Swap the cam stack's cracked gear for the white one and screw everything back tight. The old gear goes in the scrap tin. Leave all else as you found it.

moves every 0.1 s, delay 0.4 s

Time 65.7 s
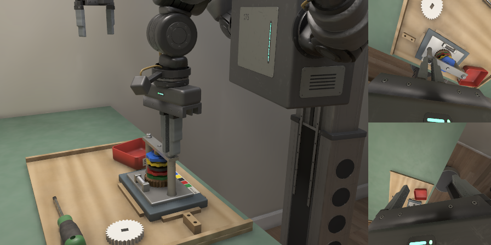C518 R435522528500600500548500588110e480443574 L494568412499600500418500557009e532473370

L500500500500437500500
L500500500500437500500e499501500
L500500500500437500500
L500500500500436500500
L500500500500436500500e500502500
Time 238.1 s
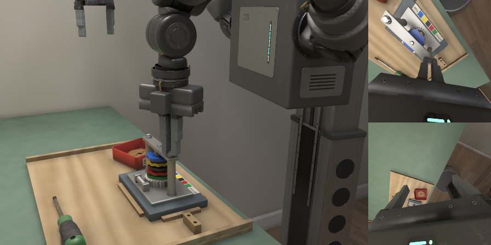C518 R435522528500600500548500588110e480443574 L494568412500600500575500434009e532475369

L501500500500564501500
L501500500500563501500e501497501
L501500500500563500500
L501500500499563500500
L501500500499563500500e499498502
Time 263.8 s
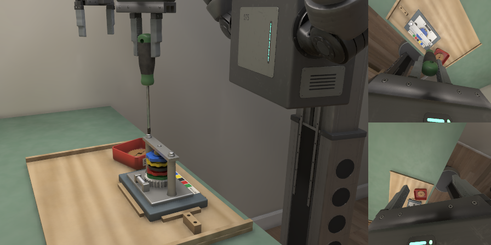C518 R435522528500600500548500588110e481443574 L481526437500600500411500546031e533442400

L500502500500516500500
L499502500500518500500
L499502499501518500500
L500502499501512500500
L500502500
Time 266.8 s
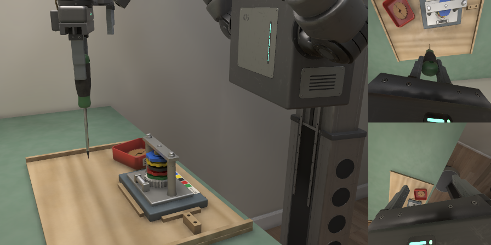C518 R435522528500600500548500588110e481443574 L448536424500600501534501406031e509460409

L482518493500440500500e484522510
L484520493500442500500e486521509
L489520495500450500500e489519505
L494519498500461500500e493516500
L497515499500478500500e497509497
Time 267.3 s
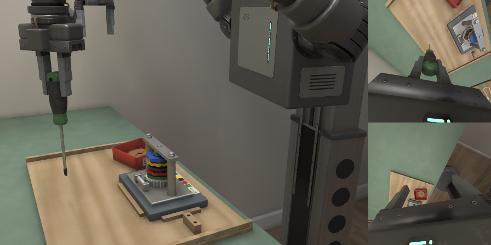C518 R435522528500600500548500588110e481443574 L438544420500600500599500485031e500471415

L499511500e499504497
L501507501500499500500
hold
hold
hold
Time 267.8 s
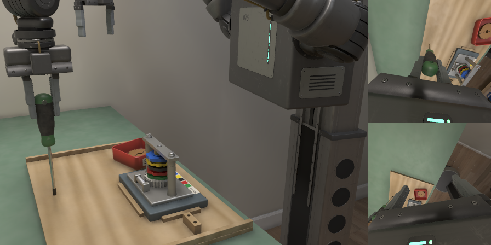C518 R435522528500600500548500588110e481443574 L433553418500600501587500550031e497477415

L503502494500500500506
L507502487
L513504477
L516506471
L519510466
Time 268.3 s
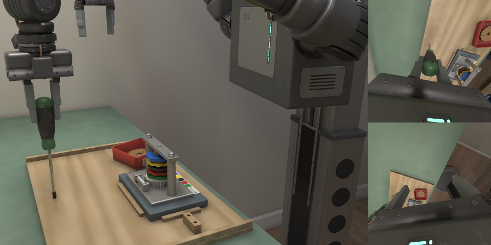C518 R435522528500600500548500588110e481443574 L433554418500600500586500550031e497477414

L521514462
L522520461
L522525461
L520529464e514511471
L518533468
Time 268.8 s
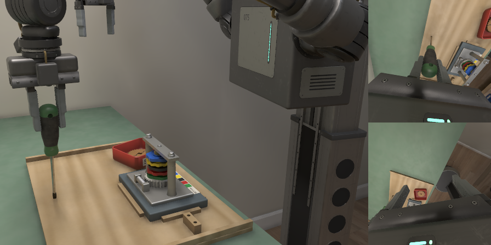C518 R435522528500600500548500588110e481443574 L441557406499600501586500551032e504477398

L516536473e509524475
L514537477
L511539481
L509539485
L506536489e500528491
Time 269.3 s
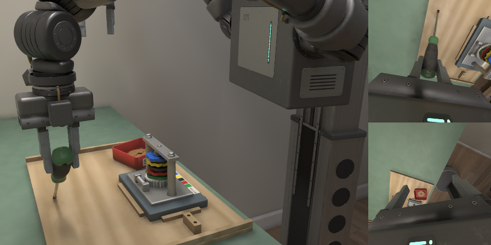C518 R435522528500600500548500588110e481443574 L451571388499600501586500550032e512484382

L504532493e500526493
L502524496
L501516498500500500518
L501508500
L501502500499500499500
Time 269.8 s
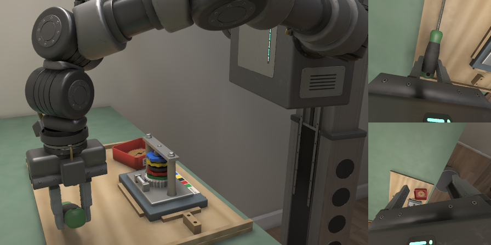C518 R435522528500600500548500588110e481443574 L456590380500600501586500550032e513498376

L500500500
hold
hold
hold
L500498500
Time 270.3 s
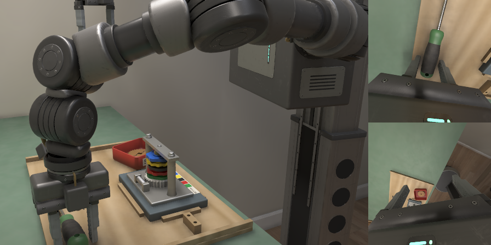C518 R435522528500600500548500588110e481443574 L456596379500600501586500550050e513501376

L500493500
L500487501
L500483500
L500481500
L501476500
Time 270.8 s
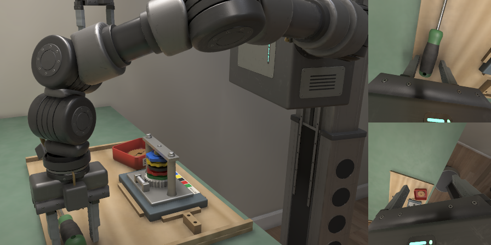C518 R435522528500600500548500588110e481443574 L456595379500600500586500550050e513500376

L500469500
L500466500
L500466501
L500465501
L501466500
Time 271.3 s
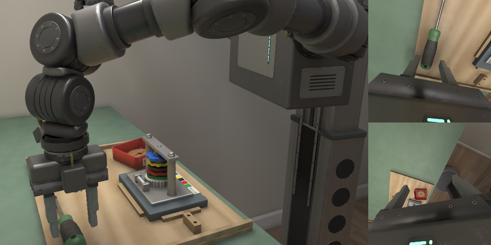C518 R435522528500600500548500588110e481443574 L456585379500600500586500550050e514494376

L501472500500500500500
L500480500e503485504
L500489500
hold
L500500500
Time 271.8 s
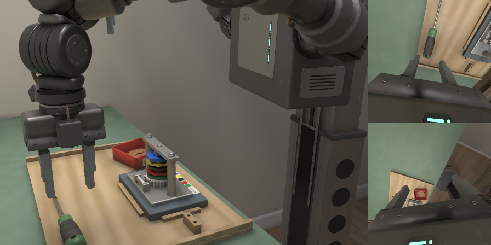C518 R435522528500600500548500588110e481443574 L456568379500600500586500550050e517484377

hold
hold
hold
hold
hold
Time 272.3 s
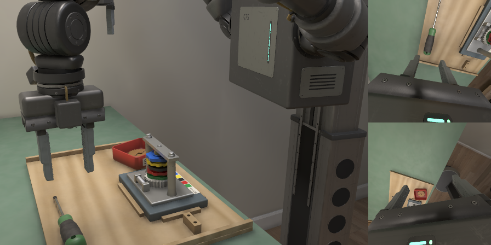C518 R435522528500600500548500588110e480443574 L456564379500600500586500550050e517482378

hold
hold
hold
hold
hold
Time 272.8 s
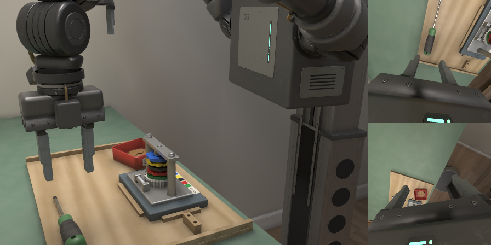C518 R435522528500600500548500588110e480443574 L456564379500600500586500550050e517482378

hold
hold
hold
hold
hold
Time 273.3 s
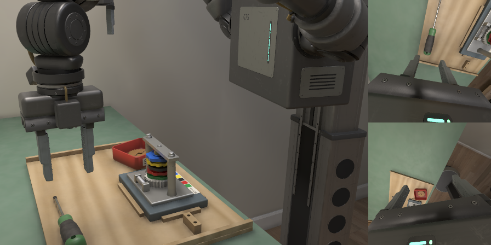C518 R435522528500600500548500588110e480443574 L456564379500600500586500550050e517482378

done
